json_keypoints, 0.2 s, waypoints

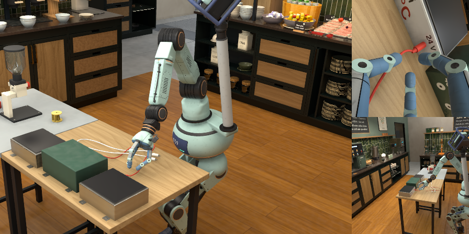R 484 344 864, 65 40 -65, 71 -63 31, 30, tips 0 -23 147, 19 11 147, -21 12 147. Base. Camera 1229 1796 1796, -50 -77 -40, -85 53 4
{"arm": {"points": [406.7, 296.1, 942.3, 466.5, 359.8, 856.4, 502.0, 328.1, 872.1], "thumb": [0.0, -23.1, 146.5], "index": [19.3, 11.4, 147.1], "middle": [-20.7, 11.6, 146.8]}, "base": [0.0, 0.0, 0.000]}

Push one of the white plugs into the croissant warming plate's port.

{"arm": {"points": [404.7, 272.8, 944.4, 453.0, 345.3, 858.2, 493.1, 320.2, 873.9], "thumb": [0.0, -23.4, 146.3], "index": [19.4, 11.5, 147.0], "middle": [-20.3, 11.6, 146.7]}, "base": [0.2, 0.1, 0.000]}
